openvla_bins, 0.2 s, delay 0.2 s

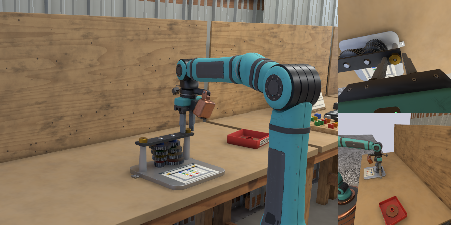R 69 61 1669, -3 98 20, 67 -13 73, 42. Camera 525, 3 -98 -20

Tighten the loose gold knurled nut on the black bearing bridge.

130 112 123 128 128 128 96
